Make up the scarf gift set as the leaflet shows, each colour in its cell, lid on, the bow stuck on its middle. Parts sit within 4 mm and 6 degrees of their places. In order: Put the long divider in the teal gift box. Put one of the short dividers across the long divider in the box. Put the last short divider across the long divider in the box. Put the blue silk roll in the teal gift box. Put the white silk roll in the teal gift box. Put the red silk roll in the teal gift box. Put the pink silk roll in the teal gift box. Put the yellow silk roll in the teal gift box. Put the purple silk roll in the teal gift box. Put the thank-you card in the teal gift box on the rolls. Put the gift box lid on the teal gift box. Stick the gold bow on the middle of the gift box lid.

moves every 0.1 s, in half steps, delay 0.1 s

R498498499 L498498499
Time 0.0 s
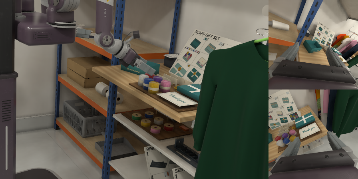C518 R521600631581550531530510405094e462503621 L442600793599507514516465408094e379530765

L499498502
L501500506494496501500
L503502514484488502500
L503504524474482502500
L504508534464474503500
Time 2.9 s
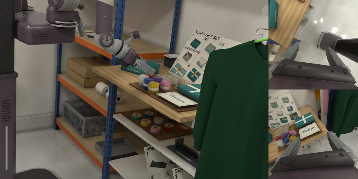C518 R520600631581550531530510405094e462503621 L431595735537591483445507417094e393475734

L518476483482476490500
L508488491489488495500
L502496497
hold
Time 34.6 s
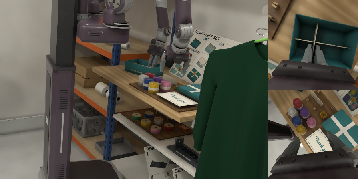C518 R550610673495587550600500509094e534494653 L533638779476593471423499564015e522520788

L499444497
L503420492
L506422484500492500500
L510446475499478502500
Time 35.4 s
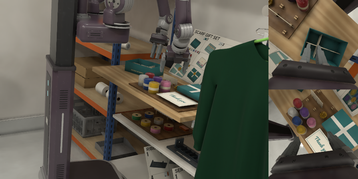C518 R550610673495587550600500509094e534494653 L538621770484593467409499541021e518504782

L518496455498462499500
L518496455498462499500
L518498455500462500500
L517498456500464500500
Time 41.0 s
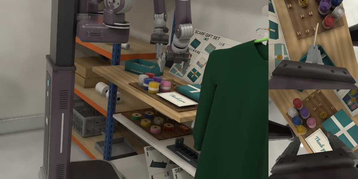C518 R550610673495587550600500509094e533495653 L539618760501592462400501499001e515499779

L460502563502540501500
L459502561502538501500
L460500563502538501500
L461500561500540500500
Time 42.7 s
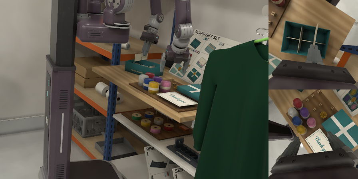C518 R550610673495587550600500509094e533495653 L522622789476592470422500563001e513504795

L497500501509502494500
L498500499510500492500
L500500500507500493500
L498506499505500496500
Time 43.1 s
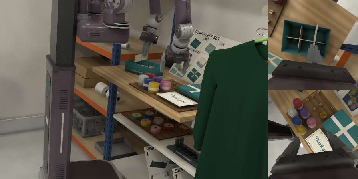C518 R550610673495587550600500509094e533495653 L522623789480595476423500564001e512502793

L497510501
L495508497
L493504496
L495506497496500502500
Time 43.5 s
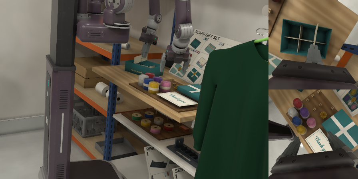C518 R550610673495587550600500509094e533495653 L521624788480595477423499564001e513503793

L499510502491500506500
L501516503490500508500
L501522503
L501524503497500501500
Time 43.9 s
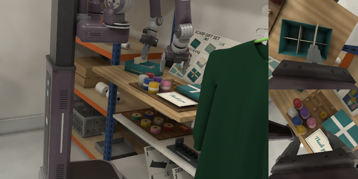C518 R550610673495587550600500509094e533495653 L521628788476593472423499564001e515508795

L499524502
L499526502
L497528501500500500500
L497528501
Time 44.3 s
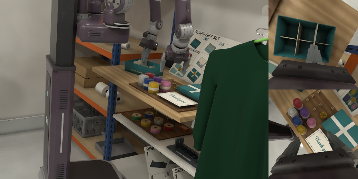C518 R550610673495587550600500509094e533495653 L521634789476593471423500564001e516513796

L498526499
L498520499
L499514502
hold
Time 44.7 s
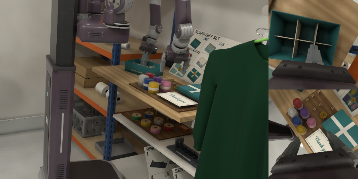C518 R550610673495587550600500509094e533495653 L521638789476593471423500564001e517518797

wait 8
L497498501500500500514
hold
hold
hold
hold
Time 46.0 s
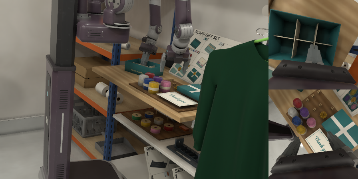C518 R550610673495587550600500509094e533495653 L521638789476593471423500564001e517518797

hold
hold
hold
L500494500
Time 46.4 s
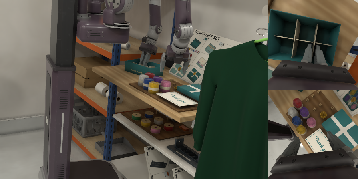C518 R550610673495587550600500509094e533495653 L521638789476593471423500564015e517518797

L500476500
L498454499
L497428493
L498420477499496502500
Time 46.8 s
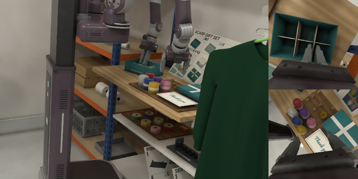C518 R550610673495587550600500509094e533495653 L522632789476593471423500564015e515510795

L500438442497484501500
L501464412496476502540
L503482399496472502540
L504490394494470501528
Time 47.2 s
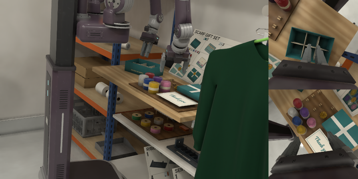C518 R550610673495587550600500509094e533495653 L522621775479592468416500554048e514500785

L503494391496470499500
L503494391496470499500
L505494392494470501500
L504494394493470500500
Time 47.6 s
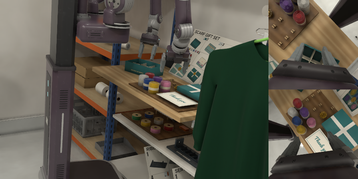C518 R550610673495587550600500509094e533495653 L523619753486592463407500536061e515499771

L505494392494468498500
L504494394496468499500
L504494394494470501500
L505494392493470500500
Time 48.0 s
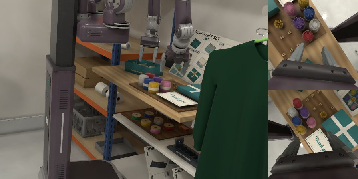C518 R550610673495587550600500509094e533495653 L525619731494591459401500514061e512498755

L505494392494470498500
L504492397496472499500
L504492401496472499500
L505496414496474499500
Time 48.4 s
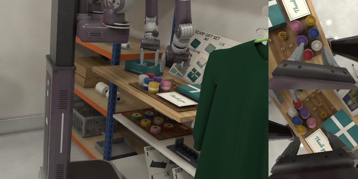C518 R550610673495587550600500509094e533495653 L526618709503590456400500494061e506499740

L504506437496480499500
L501512462496486499500
L501514481497490501500
L500510493
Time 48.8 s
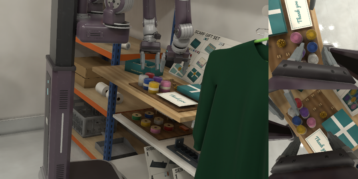C518 R550610673495587550600500509094e533495653 L527619697509589455402500481061e504502733

L498504499498498499500
hold
hold
hold
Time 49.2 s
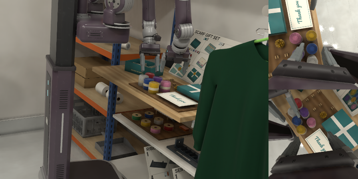C518 R550610673495587550600500509094e533495653 L527620697510589455402500479061e504502733

hold
L498512499
L499526497
L499532497
L498530499
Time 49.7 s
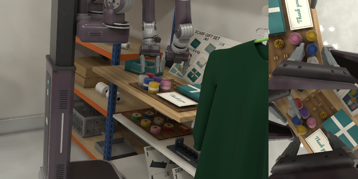C518 R550610673495587550600500509094e533495653 L527624696509589455402500479061e505507732

L497524501
L497520501
L497514501
L497510501
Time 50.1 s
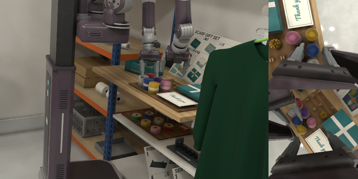C518 R550610673495587550600500509094e533495653 L527629696509589455402500479061e506511731

L499504502
hold
hold
L497498501500500500482
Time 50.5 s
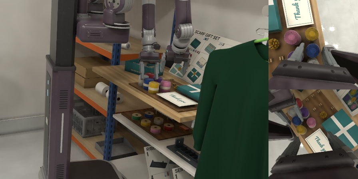C518 R550610673495587550600500509094e533495653 L527631696510589455402500479061e506512731

hold
hold
hold
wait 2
L497478501
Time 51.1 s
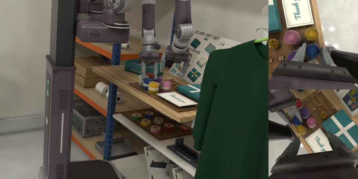C518 R550610673495587550600500509094e533495653 L527630696509589455402500479048e506512731

L496454502
L498422503
L498408511500502500500
L498422542500512500500
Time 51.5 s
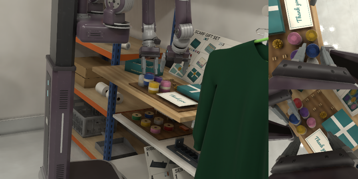C518 R550610673495587550600500509094e533495653 L527619696510588455402500479048e503499734

L498452578500522500500
L498480603501530503500
L499498613501534503500
L497504616502534501500
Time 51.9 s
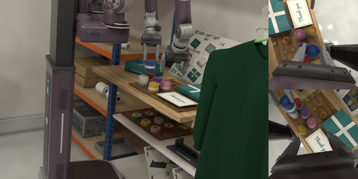C518 R550610673495587550600500509094e533495653 L527610712502588453400500496048e507493749

L497504616501534498500
L496506618503534499500
L497506619502534501500
L497506619502534501500
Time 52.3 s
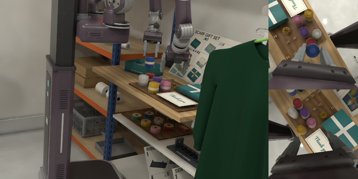C518 R550610673495587550600500509094e533495653 L527611739490588454403501523048e512494766

L497506619502534501500
L497506619503534499500
L497506619503534499500
L497506616502534501500
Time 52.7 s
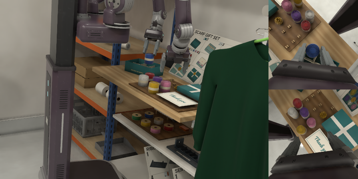C518 R550610673495587550600500509094e533495653 L527612760481588457410501543048e513497781

L497504609502532501500
L497504587503526499500
L498502561503518499500
L499502538502512501500
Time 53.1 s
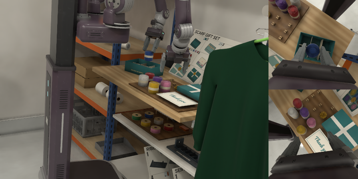C518 R550610673495587550600500509094e533495653 L527613782472588462420501561048e513501791

L499500523502508501500
hold
hold
L497500501
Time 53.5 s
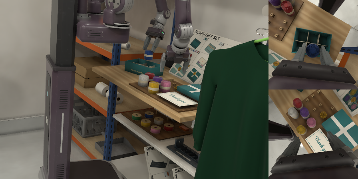C518 R550610673495587550600500509094e533495653 L527613784470588464423500563048e513502792

hold
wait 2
L497512501
L497528501
L497542501
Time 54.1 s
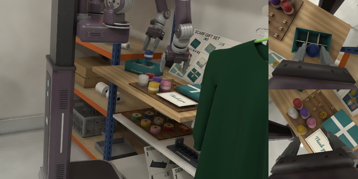C518 R550610673495587550600500509094e533495653 L527616785470588464423500563048e514504792

L498546499
L497548501
L497546501
L497538501
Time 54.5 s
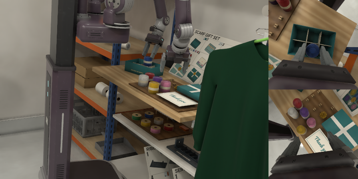C518 R550610673495587550600500509094e533495653 L527626784470588463423500563048e517513794

L497528501
L499518502
L498512499
L498506499
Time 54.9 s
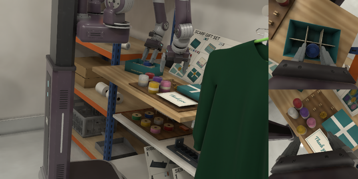C518 R550610673495587550600500509094e533495653 L527631785470588464423500563048e518517794

hold
L499500502
hold
hold
L499500502501500498510
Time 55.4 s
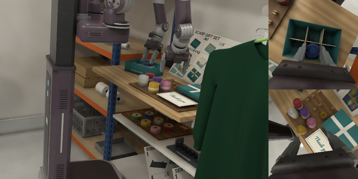C518 R550610673495587550600500509094e533495653 L527631784470588464423500563048e518517794

L499500502501500498507
hold
hold
L497486501
